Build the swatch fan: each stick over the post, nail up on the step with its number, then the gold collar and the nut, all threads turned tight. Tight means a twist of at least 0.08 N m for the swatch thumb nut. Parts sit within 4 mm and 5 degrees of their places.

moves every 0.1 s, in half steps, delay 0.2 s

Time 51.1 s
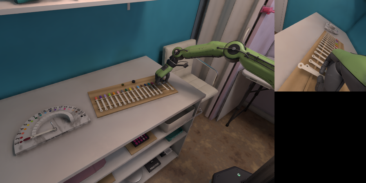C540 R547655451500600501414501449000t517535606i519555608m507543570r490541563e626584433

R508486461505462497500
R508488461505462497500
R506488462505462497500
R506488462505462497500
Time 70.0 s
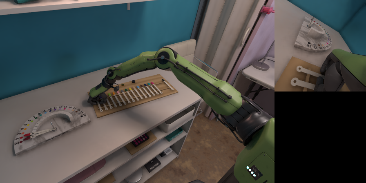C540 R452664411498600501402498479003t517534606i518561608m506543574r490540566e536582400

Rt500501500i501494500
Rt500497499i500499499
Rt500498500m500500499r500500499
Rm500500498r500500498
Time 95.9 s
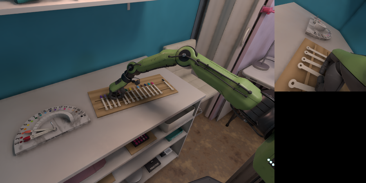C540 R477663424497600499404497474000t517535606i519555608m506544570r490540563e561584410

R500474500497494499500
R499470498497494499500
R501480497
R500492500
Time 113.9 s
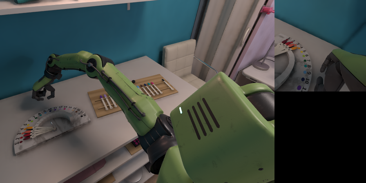C540 R390648401502600492407499464006t517532606i518562607m506543575r490540566e474584383

B448500500
B442500500
B437500500
B434500499
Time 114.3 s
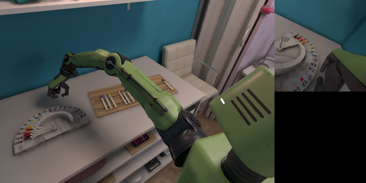C540 R407648407502600492407499464006t517532606i518562607m506543575r490540566e488584387

B431500499
B429500499
B428500500
B429500500
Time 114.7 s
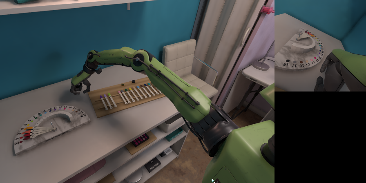C540 R437648417502600492407499464006t517532606i518562607m506543575r490540566e523584398

B430500499
B433500499
B436500499
B441500500
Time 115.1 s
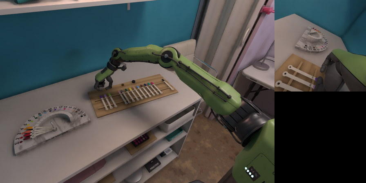C540 R463648425502600492407499464006t517532606i518562607m506543575r490540566e544584405

B446500500
B452500500
B460500499
B468500500
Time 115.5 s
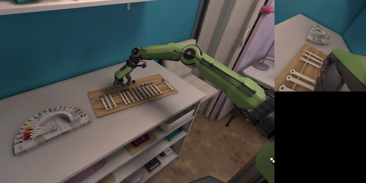C540 R490648433502600492407499464006t517532606i518562607m506543575r490540566e574584415

R497502499500500500500 B476500500
B484500500
hold
hold
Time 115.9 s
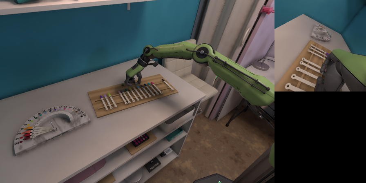C540 R503648438501600492407499464006t517532606i518562607m506543575r490540566e584584418

hold
hold
hold
R496530495501506502500
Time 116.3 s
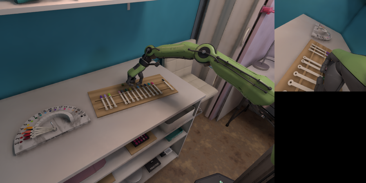C540 R503648438502600492407499464006t517532606i518562607m506543575r490540566e585584418

R490560489504512505500e504508505
R493564490509510505500
R497546495509504505500
R501534497508502503500
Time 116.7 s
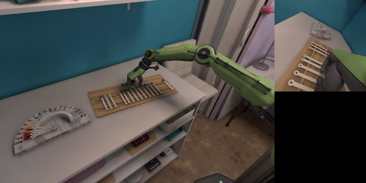C540 R502656437500600494405498469006t517532606i518562607m506543575r490540566e585584419

R500526500
R500516500503504501500
R502512499
R502506499
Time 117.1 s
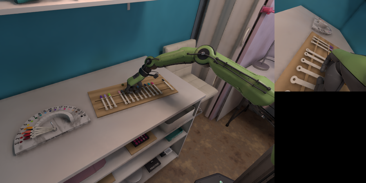C540 R502663436498600499404498471006t517532606i518562607m506543575r490540566e585586419

R500502500
hold
hold
hold
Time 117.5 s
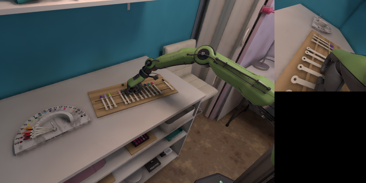C540 R502664436498600499404497472006t517532606i518562607m506543575r490540566e585586420

Ri500500501
hold
hold
Ri499500500
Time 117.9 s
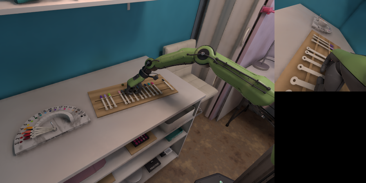C540 R502664436498600499404497472006t517532606i518562608m506543575r490540566e585586420

hold
hold
hold
R498502501500502500500
Rt500504500i500495500
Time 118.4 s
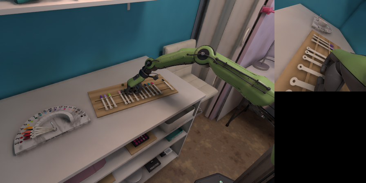C540 R502664436498600499404497472006t517532606i518562608m506543575r490540566e585586420

Rt500505500i501495500
Ri501495500
R500502500500500500500i501495500
Rt500497500i500499500
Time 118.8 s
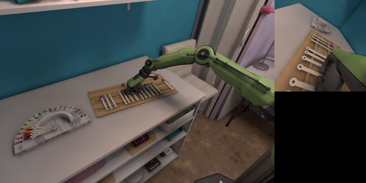C540 R502664436497600499404497473000t517536606i519558608m506543574r490540566e585586419

Rt500498499i500499498m500500498r500500499
Rr500500497
Rt500501499i500498499m500500497
hold
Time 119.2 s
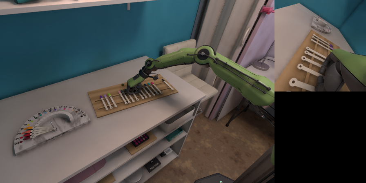C540 R502664436497600499404497473001t517534606i519557607m506543573r490540565e585586419

Rm500500498r500500499
hold
R500498500500498500500
R500492500
R500484500499496498500
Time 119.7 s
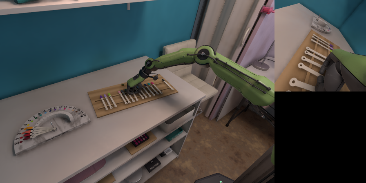C540 R502664436497600499404497473000t517535606i519556607m506543571r490540563e585586420

R500478500497494499500
R499472498497494499500
R500470500497494499500
R500480500
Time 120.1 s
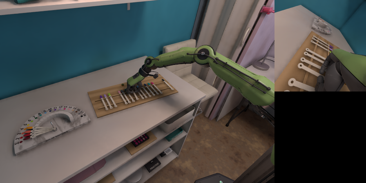C540 R502661436498600498405497470000t517535606i519556607m506543571r490540563e585586419

hold
hold
hold
hold
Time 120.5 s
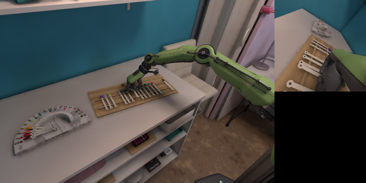C540 R502657436498600497406498467000t517535606i519556607m506543571r490540563e585585419

hold
R501500497
hold
R501498497500500500500
R500498500
hold
R501500497500498500500
R506494486500486500500
R515486475500472500500
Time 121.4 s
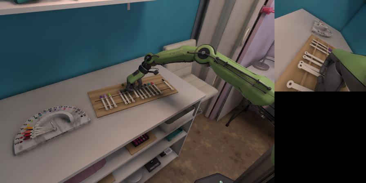C540 R502657436498600497406498467000t517535606i519556607m506543571r490540563e585585419

R518482469500464500500
R518482469500464500500
R517482470502464499500
R518484469502464499500
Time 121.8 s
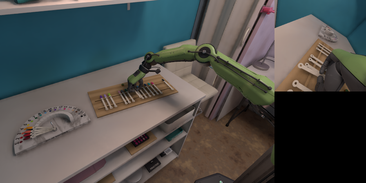C540 R504655431499600497414498449000t517535606i519556607m506543571r490540563e586584419

R517484467500464500500
R518484469501464502500
R518482469501464502500
R520482468498464501500
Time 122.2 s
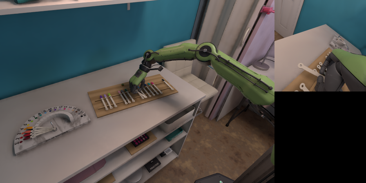C540 R508651425499600498431498428000t517535606i519556607m506543571r490540563e585582418

R520484468498464501500
R519484471500466500500
R517484472500466500500
R519484471500464500500
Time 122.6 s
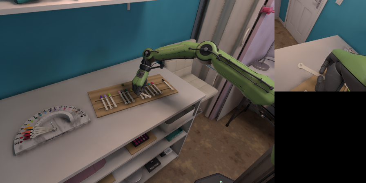C540 R512648419499600497452497412000t517535606i519556607m506543571r490540563e584580416

R518484469498464501500
R517484472498466501500
R512490483498480501500
hold
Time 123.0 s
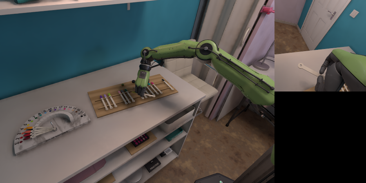C540 R515645413499600497473497404000t517535606i519556607m506543571r490540563e583578415

R502500499
R500500500500500500500
hold
B504500500
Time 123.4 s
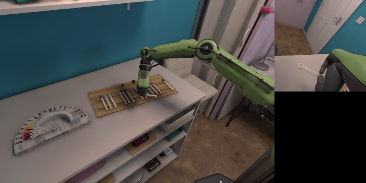C540 R517644411499600496482496402000t517535606i519556607m506543571r490540563e582577414

B512500500
B521500500
B529500499
B536500499
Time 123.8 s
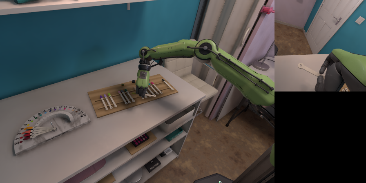C540 R513643410498600496482496402000t517535606i519556607m506543571r490540563e578577412

B544500499
B551500499
B557500499
B561500499
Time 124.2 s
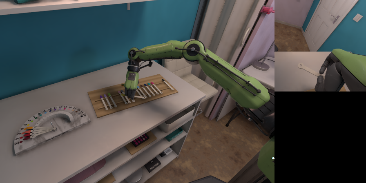C540 R499643406498600496482496402000t517535606i519556607m506543571r490540563e566577409

B565500499
B568500499
B571500499
B572500499
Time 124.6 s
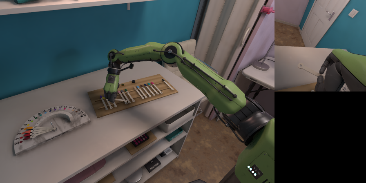C540 R473644398498600496482496402000t517535606i519556607m506543571r490540563e542577402

B572500498
B571500498
B570500499
B566500499
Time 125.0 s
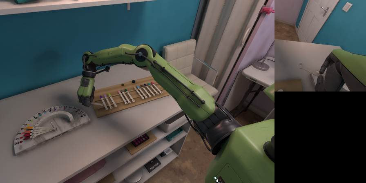C540 R441644389499600496481496402000t517535606i519556607m506543571r490540563e506577391

B562500499
B557500499
B552500499
B546500499
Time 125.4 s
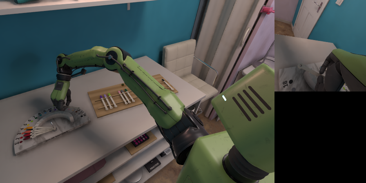C540 R415644381499600496481496402000t517535606i519556607m506543571r490540563e481577383

B538500499
B530500500
B522500500
B514500500
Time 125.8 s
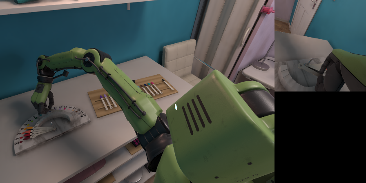C540 R399644377499600496481496402000t517535606i519556607m506543571r490540563e465577379

hold
hold
hold
R495506458500496500500 B501500500
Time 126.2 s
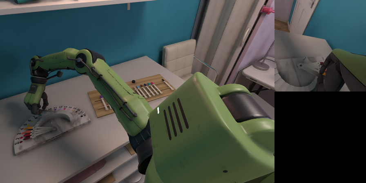C540 R396644376499600496481496402000t517535606i519556607m506543571r490540563e461577378

R490514423500492500500
R491514435502494499500
R500510471
R502508495
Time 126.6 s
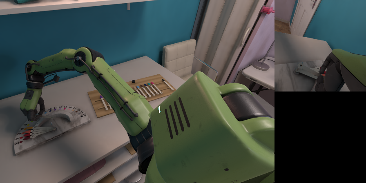C540 R394646365499600497484497401000t517535606i519556607m506543571r490540563e460574375

R501506497
R498506496500502500500
R499504494
R501506497
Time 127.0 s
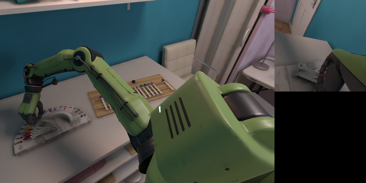C540 R394647364499600497484497401000t517535606i519556607m506543571r490540563e460574375

R500506500
R501508502
R500506500501500502500
R500504500
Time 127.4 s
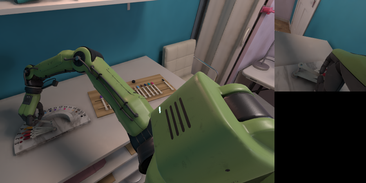C540 R394649364499600497483497401000t517535606i519556607m506543571r490540563e460574375

hold
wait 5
R499500503500502500500
R497500504
hold
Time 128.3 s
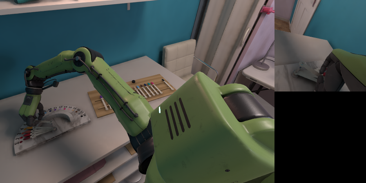C540 R394649364498600498483497401000t517535606i519556607m506543571r490540563e460574375

R498502501
R499502503500500500500e500500500
R499502503
R500502500
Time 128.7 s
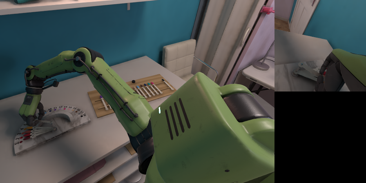C540 R394650365498600498482497402000t517535606i519556607m506543571r490540563e460576375

R501506497500500500500e500500500
hold
hold
hold
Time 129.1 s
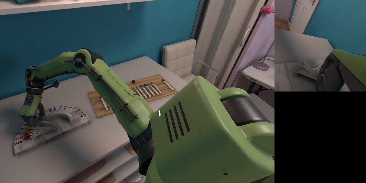C540 R394650365498600498482498402000t517535606i519556607m506543571r490540563e460575375

hold
R500506500499506498500
R500512500499510498500
R503518501499510498500
